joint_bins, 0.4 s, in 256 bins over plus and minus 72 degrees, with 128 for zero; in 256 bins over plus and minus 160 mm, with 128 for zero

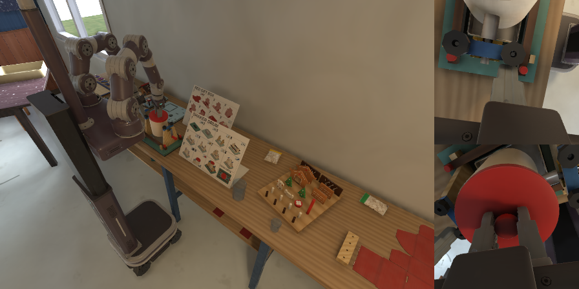R joints -32 24 39 93 25 21 24, 366 38 225, -2 16 -99, -26 -95 -15, 26. L joints 16 21 61 90 58 28 -163, 340 178 166, -1 -42 -91, -100 0 1, 0. Torso joints 924. Base. Camera -293 -1010 993, 57 49 -65, 65 -76 0

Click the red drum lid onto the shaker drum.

125 131 126 126 127 129 132 45 128 128 128 128 128 128 128 0 128 128 128 128
